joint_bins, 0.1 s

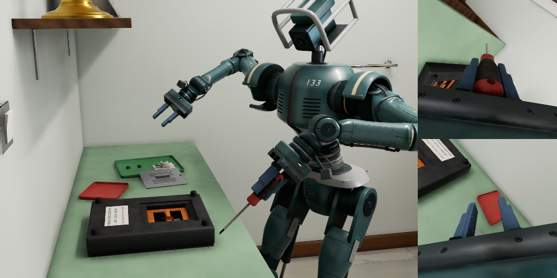R joints 67 127 -79 139 -126 25 4, 356 -461 289, 83 -8 -55, 31 -76 58, 36. L joints 72 66 -68 105 -102 52 126, 565 265 261, 61 -36 -70, 77 7 63, 31. Torso joints 415. Base. Camera 1336 992 659, -62 -74 -25, -77 64 -1

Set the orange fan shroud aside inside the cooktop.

121 122 139 128 134 128 116 84 128 128 128 128 128 128 128 1 128 128 128 128
